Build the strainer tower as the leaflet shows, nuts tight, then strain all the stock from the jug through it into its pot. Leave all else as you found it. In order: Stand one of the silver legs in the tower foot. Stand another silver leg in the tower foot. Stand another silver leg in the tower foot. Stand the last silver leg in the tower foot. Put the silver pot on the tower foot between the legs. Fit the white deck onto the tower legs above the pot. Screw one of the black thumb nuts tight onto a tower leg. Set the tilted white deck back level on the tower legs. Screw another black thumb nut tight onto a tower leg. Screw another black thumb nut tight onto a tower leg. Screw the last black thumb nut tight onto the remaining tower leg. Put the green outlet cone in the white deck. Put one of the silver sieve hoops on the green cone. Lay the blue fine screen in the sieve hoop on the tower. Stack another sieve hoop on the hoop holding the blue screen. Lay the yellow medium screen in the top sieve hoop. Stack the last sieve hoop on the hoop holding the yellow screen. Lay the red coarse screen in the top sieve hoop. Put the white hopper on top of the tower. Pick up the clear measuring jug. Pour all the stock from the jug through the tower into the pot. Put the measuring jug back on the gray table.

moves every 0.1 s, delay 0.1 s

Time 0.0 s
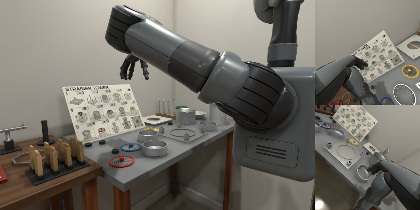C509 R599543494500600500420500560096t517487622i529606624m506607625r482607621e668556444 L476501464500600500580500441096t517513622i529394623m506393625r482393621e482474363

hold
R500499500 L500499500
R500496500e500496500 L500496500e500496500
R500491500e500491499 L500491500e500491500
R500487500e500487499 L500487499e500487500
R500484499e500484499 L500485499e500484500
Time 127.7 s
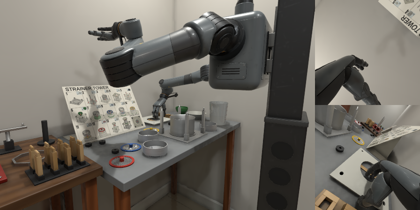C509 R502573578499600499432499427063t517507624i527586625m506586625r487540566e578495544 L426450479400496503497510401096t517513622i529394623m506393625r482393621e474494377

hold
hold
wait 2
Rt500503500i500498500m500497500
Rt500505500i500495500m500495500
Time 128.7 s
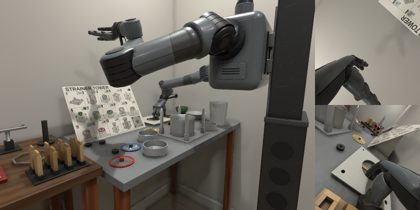C509 R502573578499600500432499427054t517509624i527580625m506580625r487540566e578495544 L426449479400496503497510401096t517513622i529394623m506393625r482393621e474494377

Ri500495500m500495500
Ri500495500m500501500
Ri499495500m500502500
Ri500498500
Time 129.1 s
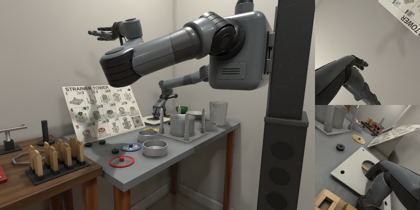C509 R502573578499600500432499427052t517507624i526575625m506577625r487540566e578495544 L426449479400496503497510401096t517513622i529394623m506393625r482393621e474494377

Rt501517499i499493499m500491498r500500499
Rt502534494i499486496m500483495r500500497
Rt503545489i498479494m500478493
Ri498478494r500500497
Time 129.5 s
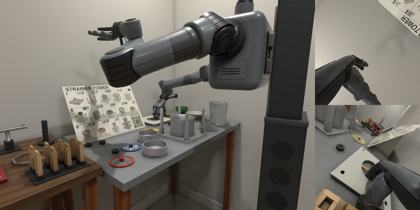C509 R502573578499600500432499427047t516511624i526573625m506575624r487540565e578495544 L426450479400496503497510401096t517513622i529394623m506393625r482393621e474494377

Rt505544487i498476493m500478493r500500497
Rr500500497
Rr500500497
hold
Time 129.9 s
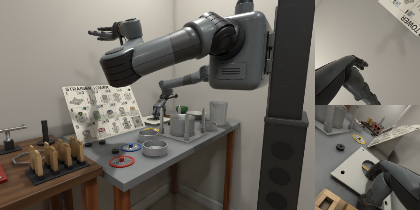C509 R502573578499600500432499427046t516511624i526573625m506574624r487540561e578495544 L426449479400496503497510401096t517513622i529394623m506393625r482393621e474494377

Rt504538491i498480495m500482494r500501497
R500498500t504532494i499483496m500484496
R500490500r500501498
R500480500m500484495r500501498
R500471500500499500500e514486511
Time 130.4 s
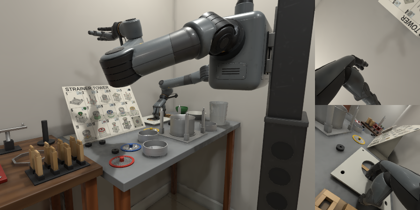C509 R502572578500600500432499427047t516511624i526573625m506574625r487541558e579495544 L426450479400496503497510401096t517513622i529394623m506393625r482393621e474494377

R501464498500497500500
R504459495500491500500t504537492i498480495m500482494r500501500
R507460491499485500500t504541490i498478494m500480493
R510462485499483500500t504545487i498476493m500479492
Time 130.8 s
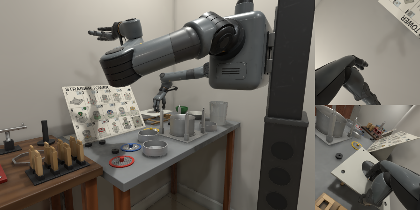C509 R503557577500600501437501422047t517511624i526573625m506574625r486542556e586489549 L426449479400496503497510401096t517513622i529394623m506393625r482393621e474494376

R512465480499482500500
R515470475499481500500
R516473471499481500500
R516478468499482500500e517490505
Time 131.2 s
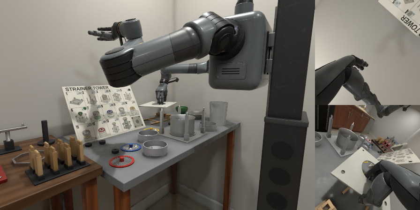C509 R508543569500600501460501408046t516511624i526573625m506574625r486543556e592484552 L426450479400496503497510401096t517513622i529394623m506393625r482393621e474494377

R515482466499482500500e514491504
R514485463498481500500e512495502
R513488462498481500500e509497501
R512491461499482500500e506497501
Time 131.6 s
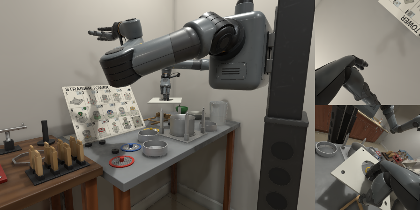C509 R515535554500600501487501401046t516511624i526573625m506574625r486543556e599480554 L426449479400496503497510401096t517513622i529394623m506393625r482393621e474494377

R511493460499482500500
R509494458499482500500
R506495459499482499500
R505497459499482499500t506544487
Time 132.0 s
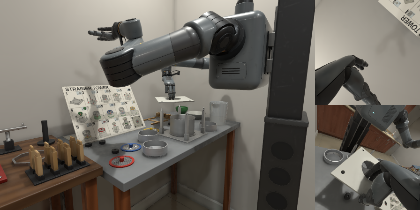C509 R521531537499600501515501401046t516511624i526573625m506574625r486543556e601480554 L426449479400496503497510401096t517513622i529394623m506393625r482393621e474494376

R503498458499482500500
R502500458499482500500
R501501458499482499500
R498501458499482499500e475505494
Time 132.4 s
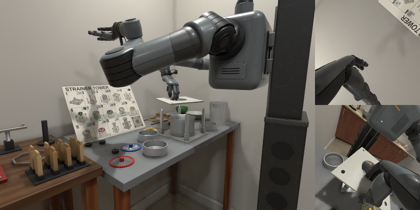C509 R522531519500600501541501409046t517511624i526573625m506574625r486543556e596482553 L426450479400496503497510401096t517513622i529394623m506393625r482393621e474494377

R496502459499482500500e473503493
R495504463499483500500
R494505466499485500500
R495505475499489500500
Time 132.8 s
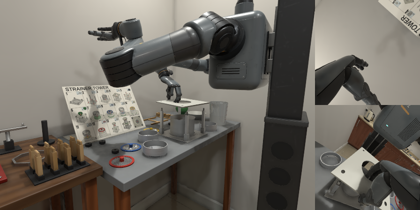C509 R521532501500600500564500423046t517511624i526573625m506574625r486543556e584484550 L426450479400496503497510401096t517513622i529394623m506393625r482393621e474494377

R496506484499492500500
R498504493
hold
hold
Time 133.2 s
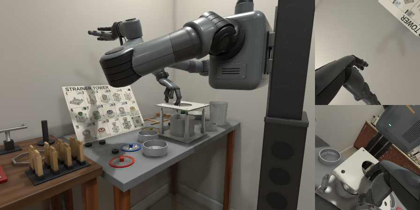C509 R519535493500600500573500432046t517511624i526573625m506574625r486543556e577487547 L426450479400496503497510401096t517513622i529394623m506393625r482393621e474494377

hold
hold
R502502510
R503505520499499499500
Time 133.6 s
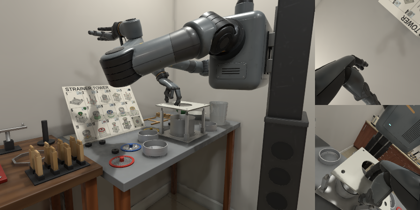C509 R520535493500600500573500432046t517511624i526573625m506574625r486543556e578487547 L426449479400496503497510401096t517513622i529394623m506393625r482393621e474494377

R504507521498499499500
R503508515
R501505507
hold
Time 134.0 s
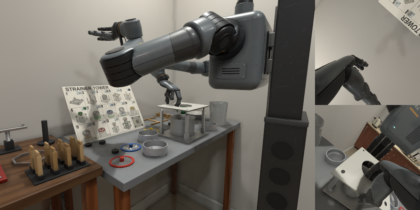C509 R521538501500600498574498433046t517511624i526573625m506574625r486543556e581487548 L426450479400496503497510401096t517513622i529394623m506393625r482393621e474494376

hold
hold
hold
R500500500499499500500
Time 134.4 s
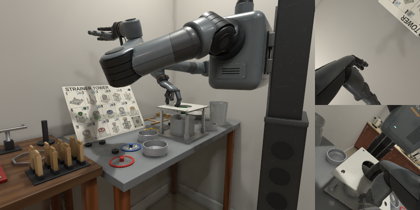C509 R521538501500600498574498433046t517511624i526573625m506574625r486543556e581487548 L426450479400496503497510401096t517513622i529394623m506393625r482393621e474494376

R500501500
R500503500499500500500m500478491
R500505500
R500505500
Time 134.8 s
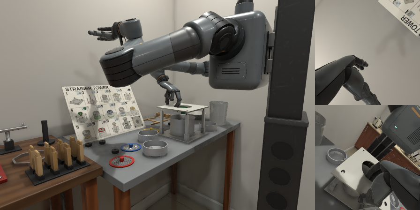C509 R520539501500600497574498433046t517511624i526573625m506574625r486543556e581488548 L426450479400496503497510401096t517513622i529394623m506393625r482393621e474494376

R501505500
R501505500
R500505500
R500505500
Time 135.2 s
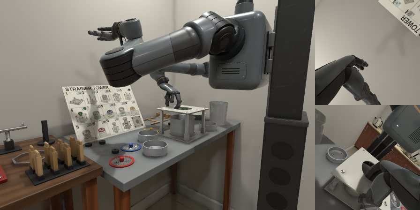C509 R521542502500600497574498433046t517511624i526573625m506574625r486543556e582489547 L426450479400496503497510401096t517513622i529394623m506393625r482393621e474494376

R500505500
R500505500
R501499500
hold
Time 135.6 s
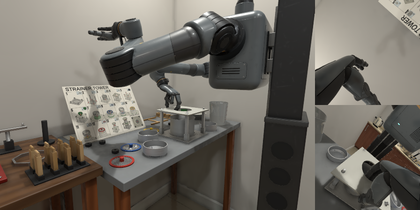C509 R520543501500600497574498433046t517511624i526573625m506574625r486543556e582490547 L426449479400496503497510401096t517513622i529394623m506393625r482393621e474494376

hold
hold
hold
hold
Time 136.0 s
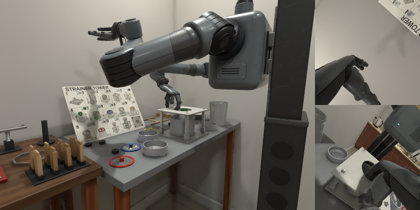C509 R521543502500600497574498433046t517511624i526573625m506574625r486543556e582490547 L426450479400496503497510401096t517513622i529394623m506393625r482393621e474494377

R500500500t502526496i499487497m500488496
Rt500502500i500499500m500499500
Rt500499500i500501500m500501500
Rt500499500i500502500m500501500
Rt500499500i500502500m500502500
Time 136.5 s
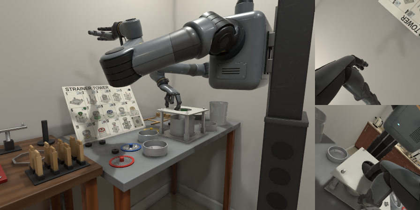C509 R521543502500600497574498433050t517508624i526574625m506575625r486543556e582490547 L426449479400496503497510401096t517513622i529394623m506393625r482393621e474494377

Rt500499500i500502500m500502500
Rt500496500i501509500m500508500r500499503
R500500499t500495500i501511500m500510500r500498506
Rt500499500r500497507
Rt500502500r500499506
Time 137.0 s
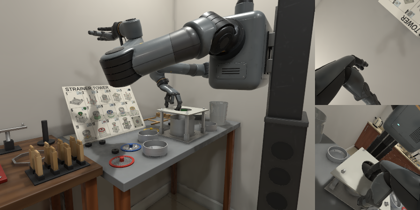C509 R521543501500600497574498433062t517505624i527582625m506582625r487542559e582490547 L426450479400496503497510401096t517513622i529394623m506393625r482393621e474494376

R500495500r500500504
R500484500t500502500r500500503e499483505
R500476501e497476506
R499475502500501500500t500501500e498482504
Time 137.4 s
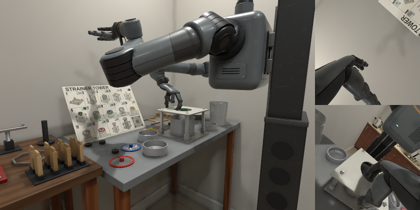C509 R521540501500600497574498433064t517506624i527586625m506586625r487540566e581487548 L426450479400496503497510401096t517513622i529394623m506393625r482393621e474494377

R497481507500503500500
R494490518500507500500
R491497529500511500500
R490500539500515500500
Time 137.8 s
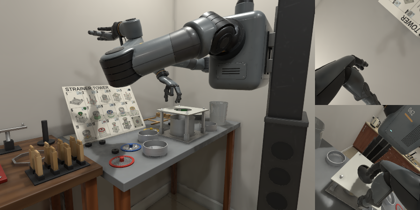C509 R519532505500600497571498429063t517507624i527586625m506586625r487540567e582481550 L426449479400496503497510401096t517513622i529394623m506393625r482393621e474494376

R490499546501518500500
R491498548501518500500
R493498549501518500500
R495497549501519500500e508491504
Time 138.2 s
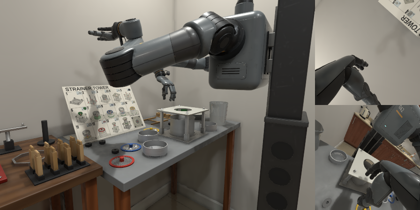C509 R514531524499600498551498414063t517507624i527586625m506586625r487540567e586480551 L426449479400496503497510401096t517513622i529394623m506393625r482393621e474494376

R497495550501519500500
R499493549501518500500
R501492549501519500500
R502491547501518500500
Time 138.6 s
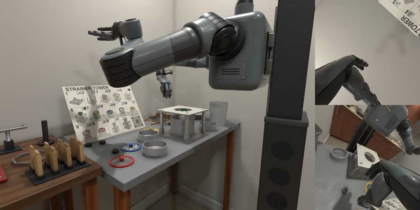C509 R513529546500600498524499403063t517507624i527586625m506586625r487540567e589477553 L426450479400496503497510401096t517513622i529394623m506393625r482393621e474495377

R504490547501518500500
R506489544501517499500
R507489538501515499500
R506491528501511500500e500490501
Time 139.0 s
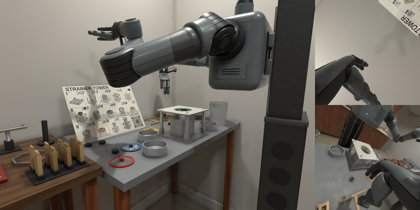C509 R514525567500600499497499400063t517507624i527586625m506586625r487540567e590475553 L426449479400496503497510401096t517513622i529394623m506393625r482393621e474495377

R504494518501507500500e501493500
R502497507
R500500501500501500500
hold
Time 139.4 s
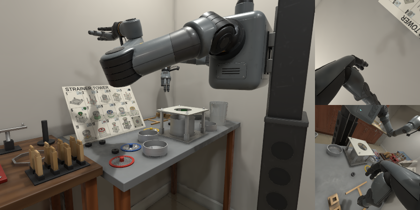C509 R516522575500600500485500401063t517507624i527586625m506586625r487540567e589472553 L426449479400496503497510401096t517513622i529394623m506393625r482393621e474494377

R500500499
hold
hold
R500499500 L500499500
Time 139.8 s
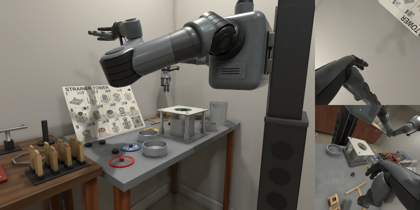C509 R516522575500600500485500401063t517507624i527586625m506586625r487540567e590472553 L426450479400496503497510401096t517513622i529394623m506393625r482393621e474494377

R500495500e499495500 L500495500e500495500
R500489500e500488500 L500489500e500489500
R500483500e500483500 L501483499e500483500
R501479499e500480500 L501479499e500480500
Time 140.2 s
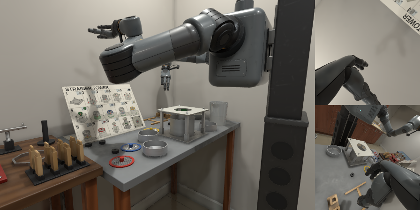C509 R516519575500600500485500401063t517507624i527586625m506586625r487540567e589470553 L426446479400496503497510401096t517513622i529394623m506393625r482393621e474492377

R500474499e500477500 L500474500e499477501
R500475500e500477500 L500475500e499476501
R500477500e500479500 L500477500e499478500
R500480500e500480500 L500480500e500480500
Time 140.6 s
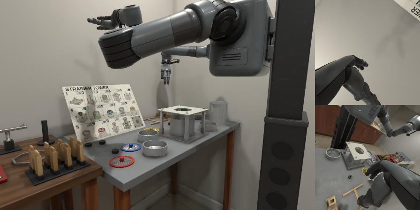C509 R516508575500600500485500401063t517507624i527586625m506586625r487540567e590460553 L426435479400496503497510401096t517513622i529394623m506393625r482393621e474482377

R500480500e500480500 L500481500e500481500
R500481500e500481500 L500482500e500482500
R500482500e500482500 L500482499e500482500
R500483500e500483500 L500482499e500482500
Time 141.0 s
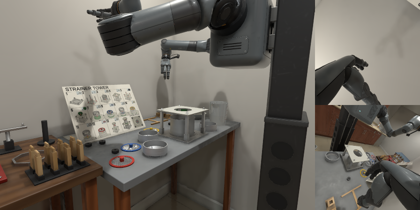C509 R516500575500600500485500401063t517507624i527586625m506586625r487540567e590452553 L426427479400496503497510401096t517513622i529394623m506393625r482393621e474474377

R501483500e500483500 L501483500e500483500
R501482500e500483500 L501482500e500482500
R500481500e500482500 L500481500e500482500
R500483500e499482500 L500483500e501483500
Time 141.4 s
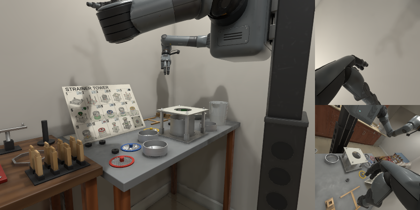C509 R516492575500600500485500401063t517507624i527586625m506586625r487540567e590444553 L426419479400496503497510401096t517513622i529394623m506393625r482393621e474466377

R500481500e500480500 L500481500e500481500
R500481499e500481500 L500481500e500481500
R500481499e500482500 L500482500e500481500
R500481500e499481500 L500481500e500481500
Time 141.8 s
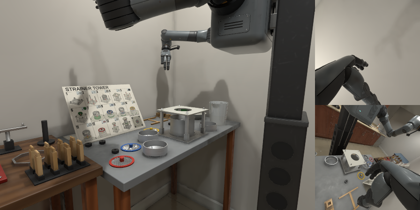C509 R516484575500600500485500401063t517507624i527586625m506586625r487540567e590436553 L426411479400496503497510401096t517513622i529394623m506393625r482393621e474458377

R500483500e499482500 L500483500e501482499
R500488500e499484500 L500488499e502485498
R500495500e500491500 L501495499e502492498
hold
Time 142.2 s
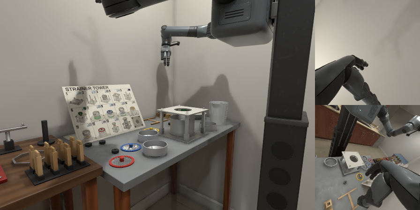C509 R516477575500600500485500401063t517507624i527586625m506586625r487540567e589428553 L426405479400496503497510401096t517513622i529394623m506393625r482393621e474450377

L500499501
hold
hold
hold
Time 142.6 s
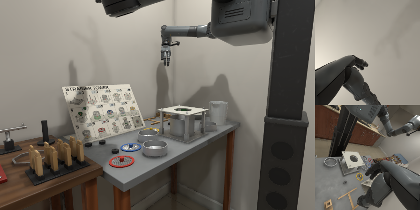C509 R516478575500600500485500401063t517507624i527586625m506586625r487540567e589427553 L426405479400496503497510401096t517513622i529394623m506393625r482393621e474449377

hold
Lr501513502
Lr504545493
Lr505561469
Lr503549451
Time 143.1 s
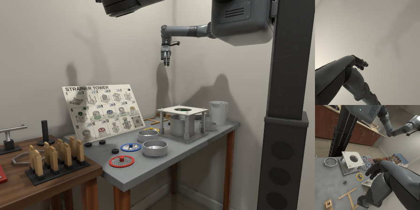C509 R516477575500600500485500401063t517507624i527586625m506586625r487540567e589427553 L426405479400496503497510401096t517513622i529394623m506393625r484411622e474449377

Lr501523454
Lr500505475
Lr500501491
Lt500499500i500501500m500501500r500500497
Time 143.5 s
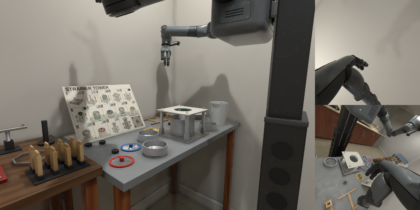C509 R516477575500600500485500401063t517507624i527586625m506586625r487540567e589427553 L426404479400496503497510401096t517513622i529394623m506393625r487460569e474449377

L500506498500498498500t500494502i499506501m500507500
L499514496500494496500t500488502i499511501m500512500
L499524494500491493500t500486502i499514501m500512500
L499531492500488491500t500489500i499512500m500512500
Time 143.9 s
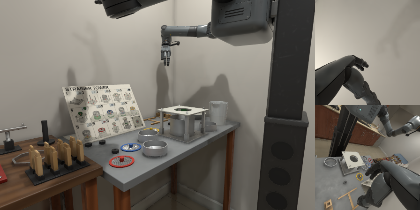C509 R516477575500600500485500401063t517507624i527586625m506586625r487540567e589427553 L426408478400499499501510401091t517507624i528401625m506400625r487460567e475451377

L498535491501486489500t500491499i499511500m500512500
L498536490502486489500t500492499i499511500m500512500
L498537489503485489500t500488500i499506500m500511500
L498538489503485488500t500495500i500505500m500505500
